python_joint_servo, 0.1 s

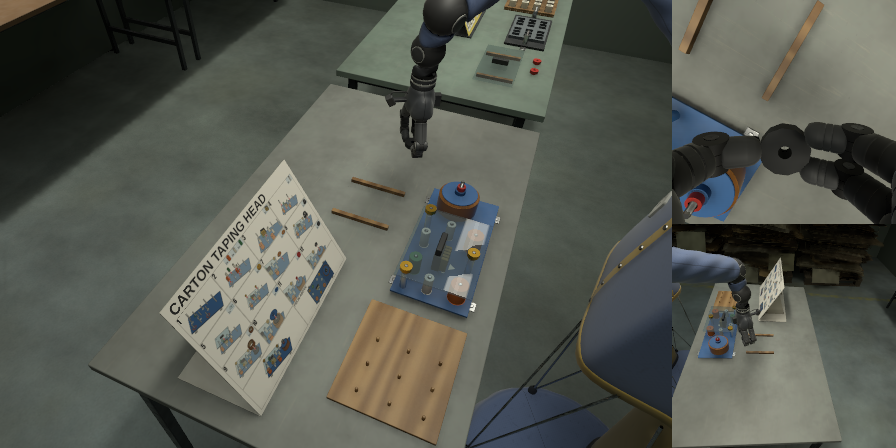R joints 124 35 -127 117 -63 16 -142, 688 -193 152, 1 0 -100, 62 -78 1, 29, tips 0 -28 158, 15 24 160, -15 23 160. Torso joints 648. Base. Camera 284 740 903, 39 -57 -73, -82 -57 0
arm.servo_j([2.162, 0.614, -2.220, 2.045, -1.108, 0.283, -2.472])
arm.gripper.move(0.029)
arm.move_thumb(0.000, -0.028, 0.158)
arm.move_index(0.015, 0.024, 0.160)
arm.move_middle(-0.015, 0.023, 0.160)
torso.move(0.648)
base.move(0.000, 0.000, 0.000)

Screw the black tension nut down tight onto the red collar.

arm.servo_j([2.193, 0.640, -2.220, 2.181, -1.090, 0.263, -2.582])
arm.gripper.move(0.015)
arm.move_thumb(0.000, -0.021, 0.156)
arm.move_index(0.015, 0.018, 0.157)
arm.move_middle(-0.015, 0.018, 0.158)
torso.move(0.646)
